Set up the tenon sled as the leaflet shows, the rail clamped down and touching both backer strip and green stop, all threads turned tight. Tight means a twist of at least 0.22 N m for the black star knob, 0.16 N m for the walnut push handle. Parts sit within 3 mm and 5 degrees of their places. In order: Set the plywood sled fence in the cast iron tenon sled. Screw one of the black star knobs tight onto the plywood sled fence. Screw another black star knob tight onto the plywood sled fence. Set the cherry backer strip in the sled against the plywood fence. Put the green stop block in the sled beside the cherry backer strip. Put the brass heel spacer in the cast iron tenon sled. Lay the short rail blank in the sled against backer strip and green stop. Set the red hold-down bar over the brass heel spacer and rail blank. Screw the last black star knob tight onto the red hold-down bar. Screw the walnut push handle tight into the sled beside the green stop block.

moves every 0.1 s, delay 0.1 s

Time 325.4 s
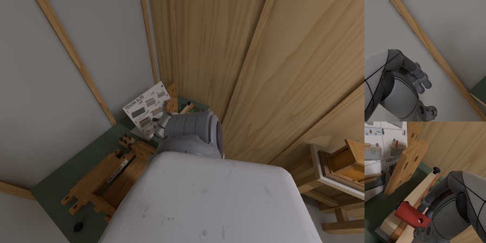C546 R484661403499599514540487591023t515527635i526567635m507566635r488547560e534641313 L333598225471591528566541437032t515473634i525425635m507426635r489425631e406593124 E419546

R539511527489506498500t500517496m499491496
R529512521492504499500t500517496e505492519
R517512511496503499500t500517496e503495511
R507510503t500517496
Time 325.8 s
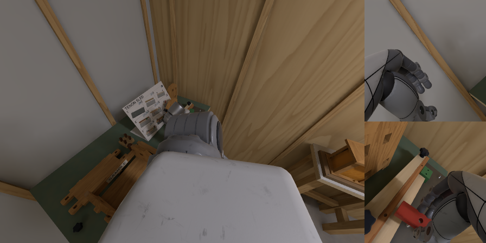C546 R498667413501600499547500588023t515527635i526567635m506566635r488547560e535638320 L333597225470591528566541437032t515473634i525425635m507426635r489425631e406593123 E419546

R502506499500500499500t499517496
R501502499500500500500t499517496
Rt499517496
Rt499517496
